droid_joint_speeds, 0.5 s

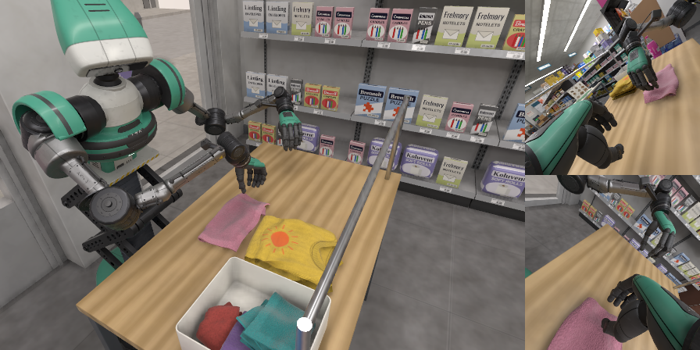R joints 71 12 -60 88 72 -78 -27, 486 107 72, 1 -5 -100, 0 100 -5, 30, tips 15 25 124, 21 69 126, 4 69 126, -13 69 122, -27 71 110. L joints 25 40 18 96 91 -85 -53, 523 337 117, 23 -35 -91, -52 74 -42, 32, tips 15 -23 124, 21 -70 125, 4 -71 125, -12 -72 121, -28 -73 109. Torso joints 172. Base. Camera 931 -614 666, -40 74 -55, 89 46 -2

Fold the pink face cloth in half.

[-0.10, 0.32, 0.06, 0.42, -0.14, 0.06, 0.47, 0.69, 0.000, 0.000, 0.000, 0.000, 0.000, 0.000, 0.000, 0.000, 0.000, 0.000, 0.000, 0.000, 0.000, 0.000, 0.000, -0.01, 0.00, 0.00, 0.02, -0.01, 0.01, 0.02, 0.66, 0.000, 0.000, 0.000, 0.000, 0.000, 0.000, 0.000, 0.000, 0.000, 0.000, 0.000, 0.000, 0.000, 0.000, 0.000, 0.000, 0.000, 0.000, 0.000]
